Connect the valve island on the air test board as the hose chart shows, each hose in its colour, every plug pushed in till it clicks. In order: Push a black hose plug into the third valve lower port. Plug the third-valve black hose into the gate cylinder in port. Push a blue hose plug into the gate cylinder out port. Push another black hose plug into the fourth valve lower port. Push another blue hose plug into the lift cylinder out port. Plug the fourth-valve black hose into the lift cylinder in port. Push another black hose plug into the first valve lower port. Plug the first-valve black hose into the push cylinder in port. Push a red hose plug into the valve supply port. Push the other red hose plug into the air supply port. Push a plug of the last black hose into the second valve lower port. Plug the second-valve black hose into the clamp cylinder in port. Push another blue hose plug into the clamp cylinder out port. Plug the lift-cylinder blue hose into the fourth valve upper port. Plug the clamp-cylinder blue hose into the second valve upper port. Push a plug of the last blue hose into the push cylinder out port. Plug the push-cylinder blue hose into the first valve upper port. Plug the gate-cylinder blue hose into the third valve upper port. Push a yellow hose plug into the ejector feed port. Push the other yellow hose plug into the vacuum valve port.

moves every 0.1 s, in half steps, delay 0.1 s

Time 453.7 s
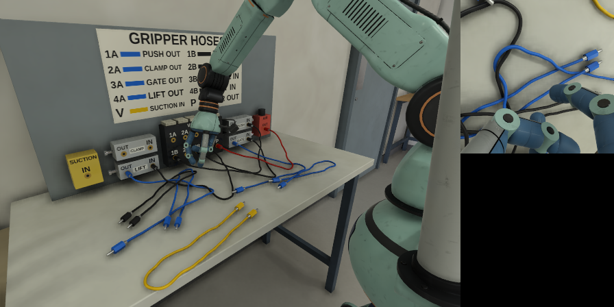C522 R473574417483594471430468436033t500528602i519512647m481512647e538458396

R413514415502458508500
R414516412502462508500
R418518415503464510500
R421520420501468510500
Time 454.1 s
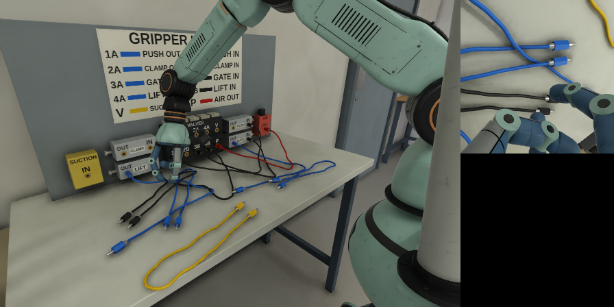C522 R454577398488594469454467417033t500528602i519512647m481512647e525465388

R431520432500478506500
R446518444501488504500
R471512469501496504500
R491504490
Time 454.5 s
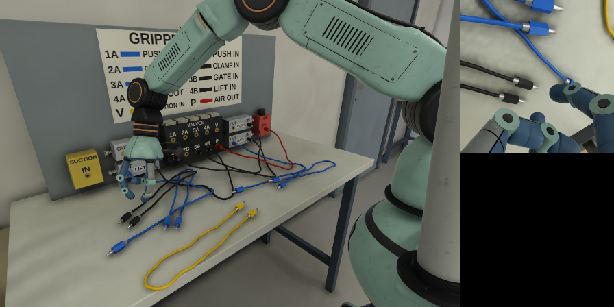C522 R440581385490594468469466411033t500528602i519512647m481512647e516474382

hold
hold
hold
hold
R492528507
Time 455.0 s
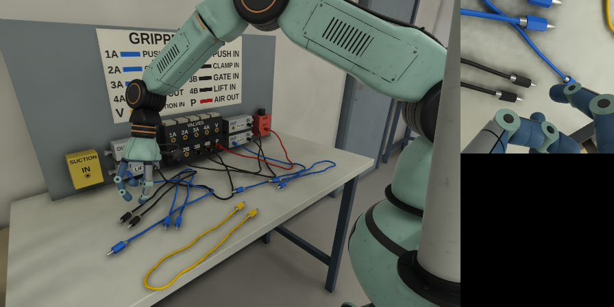C522 R440582384489594468469466411033t500528602i519512647m481512647e515474381

R483556514502502499500
R480568515
R485562511502502499500
R491552505
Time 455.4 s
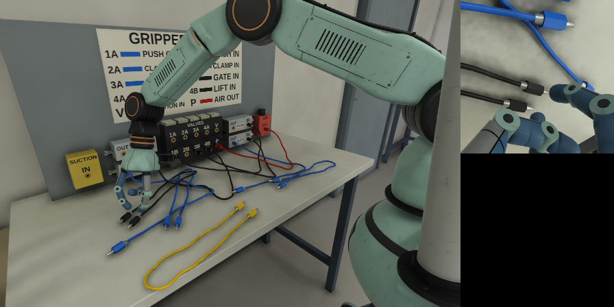C522 R437591387489594469468467411033t500528602i519512647m481512647e511483383

R496536501
R498520501
R496506501
hold
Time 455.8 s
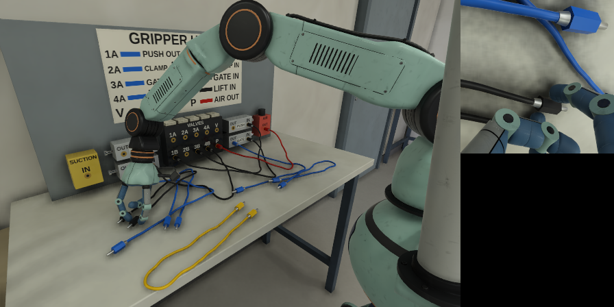C522 R436600388489595469467467411033t500528602i519512647m481512647e509489383

Rm498499499
R500500500
Rm497499499
Rm499500500
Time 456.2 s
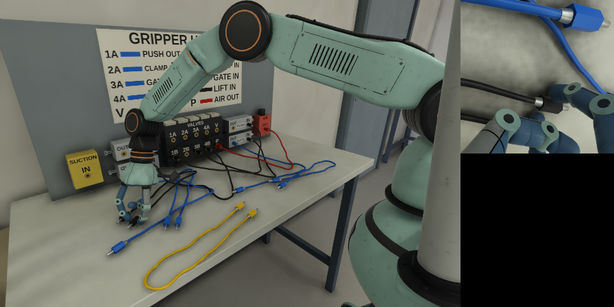C522 R435600388489595469467467411033t500528602i519512647m480511646e509490383

Rm500501501
Rm501501501
hold
Rm501500500
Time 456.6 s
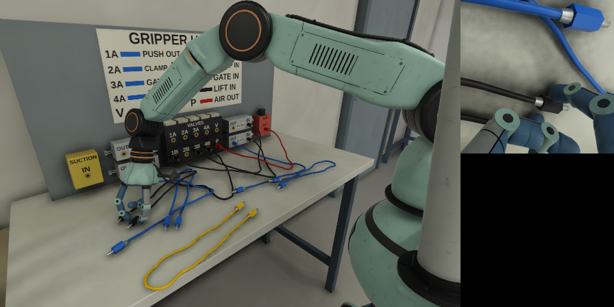C522 R435600388489595469467467411034t500528602i519512647m479512647e509490383

hold
hold
R503500501
R504500501
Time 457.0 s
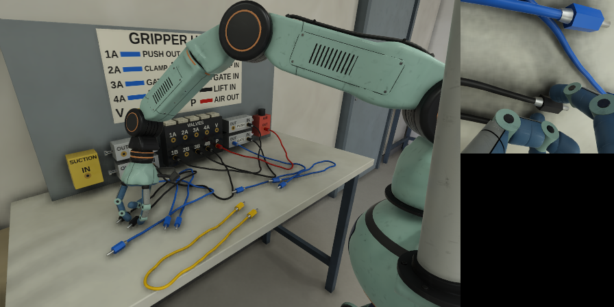C522 R435600388489595469467467411033t500528602i519512647m480512647e509489383

hold
hold
hold
hold
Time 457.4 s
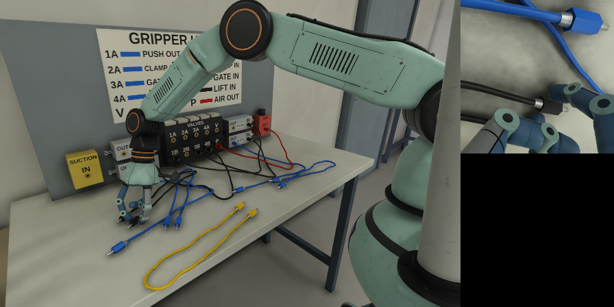C522 R436600388489595469467467411033t500528602i519512647m480512647e509489383

hold
Ri492495499m507496500
Ri487492493m513492493
Ri487492493m513492493
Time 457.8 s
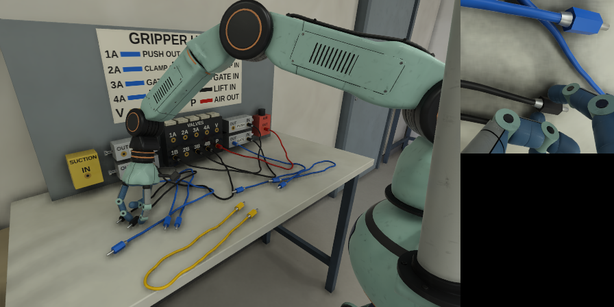C522 R436600388489595469467467411029t500528602i516510647m483510647e509489383

Ri487492492m513493492
Ri486495492m514496492
Ri486497492m515498492
hold
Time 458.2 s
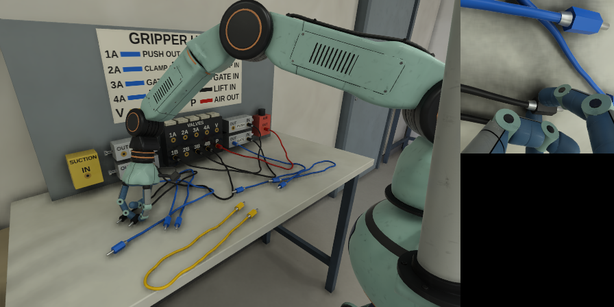C522 R436600388489595469467467411021t500528602i512503643m486504643e509489383

hold
Ri487499494
Rt500500497
hold
hold
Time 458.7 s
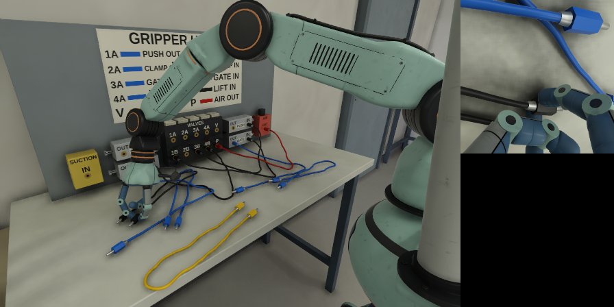C522 R436600388489595469467467411020t500528602i512503642m486504643e509489383

R500494500t500500501
R500486500
R500476500
R500470500t500500502
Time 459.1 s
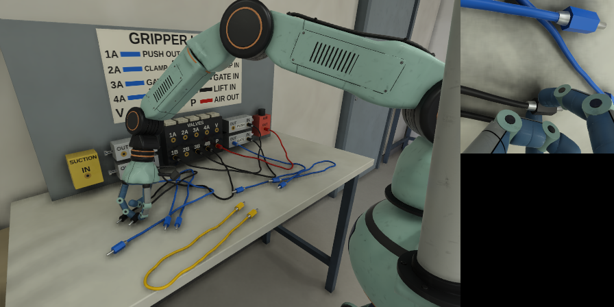C522 R436598388489595469467467411021t500528601i512503642m486504643e509488383

R500480500
hold
hold
hold
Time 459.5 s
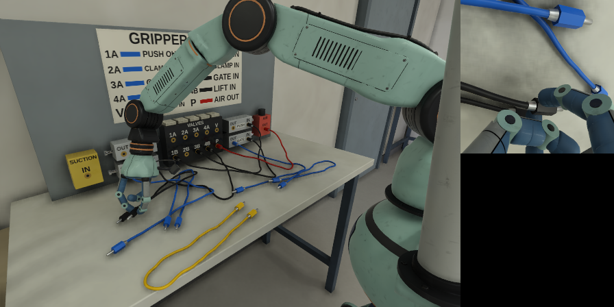C522 R436594388489595469467467411021t500528603i512503642m486504643e510485383

Rt500500498i488496497m512498499
Ri482494488m517494490
hold
Ri483496488m519495488
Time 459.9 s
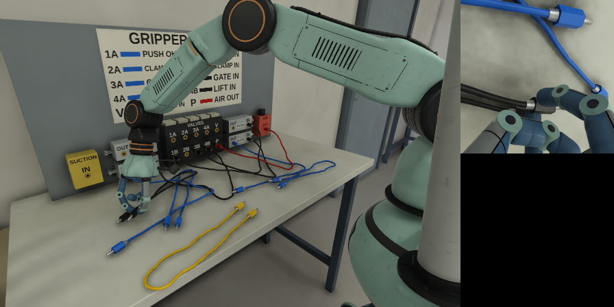C522 R436594388489595469467467411020t500528601i510501642m485502644e510486383

Rt500500501i485499492m519499490
hold
Rt500500502
hold
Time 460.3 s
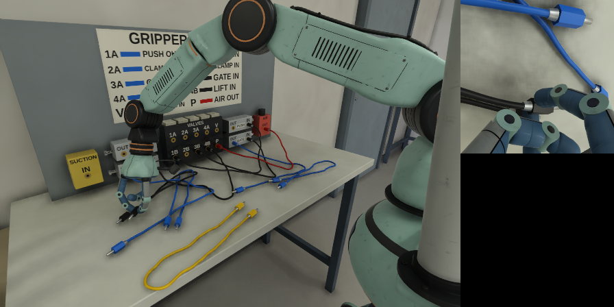C522 R436594388489595469467467411020t500528602i510500641m485500643e510486383

hold
hold
hold
R502476499
R508450499500504500500
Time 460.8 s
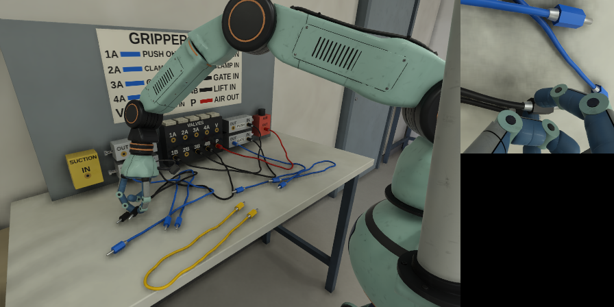C522 R436594388489595469467467411020t500528603i510500641m485500643e510486383

R522428497498524501500
R539416496498546501500
R556418505496564501500
R568430516495574504500
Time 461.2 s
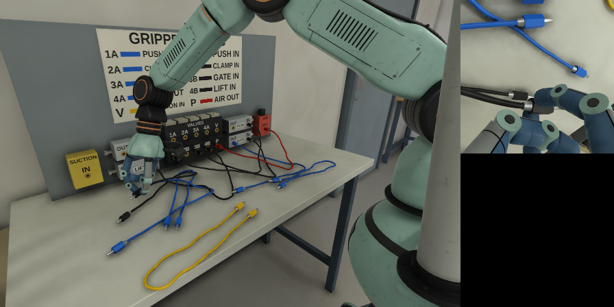C522 R442577387481594472447466422020t500528603i510500641m485501643e518470381

R572438527493578504500
R573442531494580506500
R572450533496580508500
R571456538498578507500
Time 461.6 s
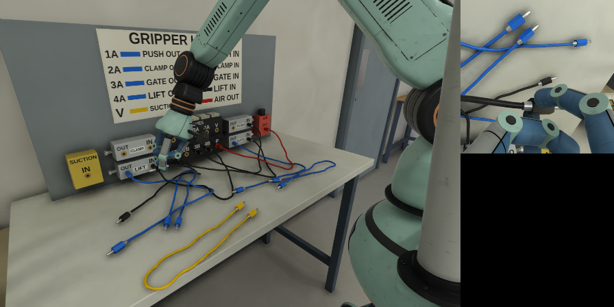C522 R458564393462591486414460468020t500528603i510500641m485501643e537449379

R566466541497574505500
R559478544499568503500
R545490542500554500500
R533496536502542499500
